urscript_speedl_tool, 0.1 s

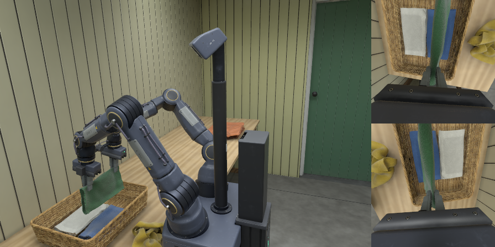R -375 551 1180, -13 99 6, -91 -15 39, 8. L -445 551 1015, -14 99 6, 91 15 -39, 13. Base. Camera 1612, -1 28 96, 100 5 0

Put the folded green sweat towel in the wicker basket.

speedl(in_tool([0.000, -0.041, 0.079, 0.16, -0.02, 0.00]), a=5) # right
rq_move(245) # right
speedl(in_tool([-0.004, 0.044, 0.081, -0.10, -0.02, -0.09]), a=5) # left
rq_move(240) # left
set_base([0.000, 0.000, 0.00])
